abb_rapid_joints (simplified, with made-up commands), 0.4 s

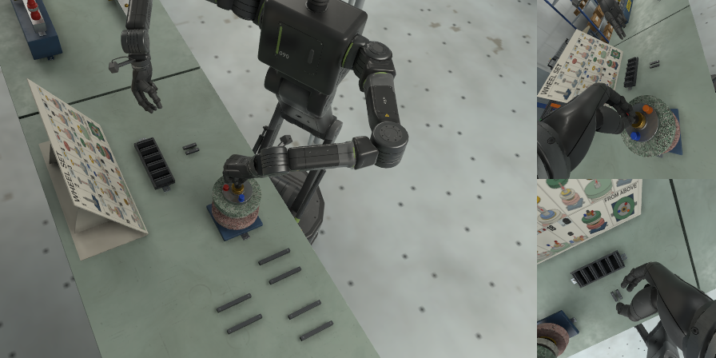R joints 115 76 -123 111 101 -70 123, 391 -317 1046, 8 76 -65, 0 -65 -76, 30, tips 15 24 125, 24 69 125, 6 70 125, -10 40 66, -21 39 59. L joints 93 35 -97 86 120 -57 -48, 483 65 1066, 1 0 -100, -1 100 0, 0, tips 15 -41 124, 24 -50 125, 6 -49 124, -10 -41 61, -21 -40 55. Torso joints 392. Base. Camera 1213 455 2294, -53 -21 -82, -52 85 11
T_ROB_R: MoveAbsJ [115.2,76.5,-123.1,110.9,101.0,-70.5,123.3], v10, fine, tool0;
T_ROB_R: g_MoveTo 30.1;
T_ROB_R: Set_thumb [15.2,24.4,124.6];
T_ROB_R: Set_index [23.6,69.3,125.3];
T_ROB_R: Set_middle [6.4,69.7,125.1];
T_ROB_R: Set_ring [-9.7,40.3,65.6];
T_ROB_R: Set_little [-21.1,38.6,59.1];
T_ROB_L: MoveAbsJ [93.1,34.6,-97.0,85.6,119.6,-57.2,-48.1], v10, fine, tool0;
T_ROB_L: g_MoveTo 0.0;
T_ROB_L: Set_thumb [14.8,-40.9,124.2];
T_ROB_L: Set_index [24.0,-49.8,125.0];
T_ROB_L: Set_middle [6.1,-49.4,123.8];
T_ROB_L: Set_ring [-9.7,-41.2,60.8];
T_ROB_L: Set_little [-21.3,-40.3,54.7];
Set_torso [392.4];
Set_base [0.0,0.0,0.0];

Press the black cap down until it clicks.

T_ROB_R: MoveAbsJ [115.1,76.2,-123.1,110.6,101.2,-70.4,123.2], v10, fine, tool0;
T_ROB_R: Set_thumb [15.3,23.8,124.7];
T_ROB_R: Set_index [23.6,69.4,125.2];
T_ROB_R: Set_middle [6.0,70.0,125.8];
T_ROB_R: Set_ring [-9.7,40.2,65.5];
T_ROB_R: Set_little [-20.8,38.7,59.2];
T_ROB_L: MoveAbsJ [91.2,34.1,-97.5,85.0,118.8,-56.0,-48.9], v30, fine, tool0;
T_ROB_L: Set_thumb [15.8,-48.1,122.1];
T_ROB_L: Set_index [23.0,-46.5,123.9];
T_ROB_L: Set_middle [6.0,-47.6,123.1];
T_ROB_L: Set_ring [-9.7,-41.1,59.8];
T_ROB_L: Set_little [-21.0,-40.3,54.7];
Set_base [0.1,-0.1,0.0];
